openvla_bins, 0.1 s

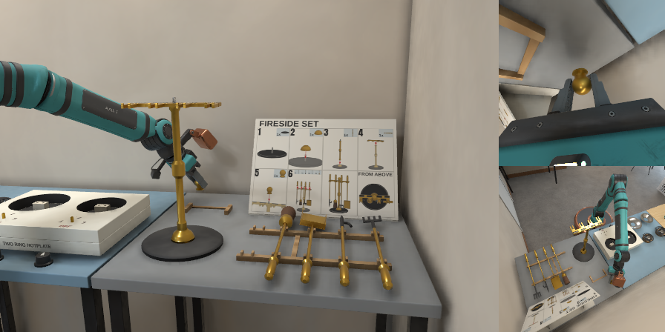R -161 54 1375, 49 66 57, -65 -16 74, 30. Base. Camera 425, -2 -97 -23

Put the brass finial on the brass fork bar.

128 128 128 128 128 128 0 128 128 128
